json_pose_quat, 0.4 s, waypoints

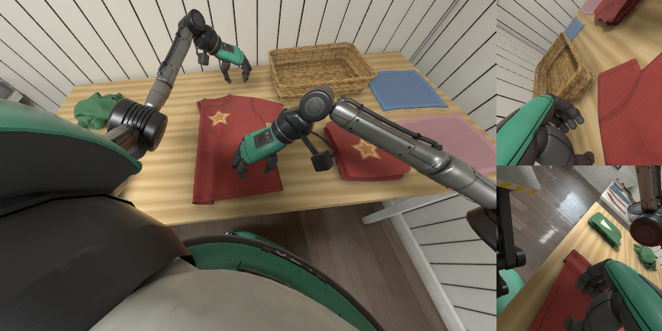R 297 118 104, -2 3 -100, -55 83 3, 43, tips 14 18 124, 21 76 125, 4 76 125, -13 76 122, -28 78 109. L 638 354 102, 19 9 -98, -55 83 -3, 43, tips 14 -18 124, 21 -76 125, 4 -76 125, -12 -77 122, -28 -78 109. Base. Head 26 54. Camera 112 31 492, 43 25 -87, 43 -90 -5
{"right": {"position": [0.297, 0.118, 0.104], "rotation": [0.003, 0.289, -0.957, -0.016], "gripper": 0.043, "thumb": [0.014, 0.018, 0.124], "index": [0.021, 0.076, 0.125], "middle": [0.004, 0.076, 0.125], "ring": [-0.013, 0.076, 0.122], "little": [-0.028, 0.078, 0.109]}, "left": {"position": [0.638, 0.354, 0.102], "rotation": [0.104, -0.287, 0.952, 0.016], "gripper": 0.043, "thumb": [0.014, -0.018, 0.124], "index": [0.021, -0.076, 0.125], "middle": [0.004, -0.076, 0.125], "ring": [-0.012, -0.077, 0.122], "little": [-0.028, -0.078, 0.109]}, "base": [0.000, 0.000, 0.000], "head": [0.449, 0.948]}

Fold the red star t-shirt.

{"right": {"position": [0.298, 0.122, 0.015], "rotation": [0.004, 0.289, -0.957, -0.015], "gripper": 0.042, "thumb": [0.015, 0.018, 0.124], "middle": [0.004, 0.075, 0.125], "little": [-0.028, 0.079, 0.109]}, "left": {"position": [0.637, 0.346, 0.016], "thumb": [0.015, -0.018, 0.124], "index": [0.021, -0.075, 0.125], "ring": [-0.012, -0.076, 0.122]}}
